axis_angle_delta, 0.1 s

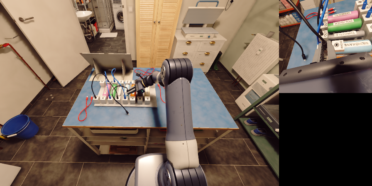R 561 243 113, -12 85 -52, 99 16 3, 13. Base. Camera 21 155 692, 68 1 -74, 2 -100 0

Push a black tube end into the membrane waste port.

position: 1.8 1.2 -0.5; rotation: 0.44 -0.19 -0.88 0.1; gripper: 0.0
base: 0.0 0.0 0.0
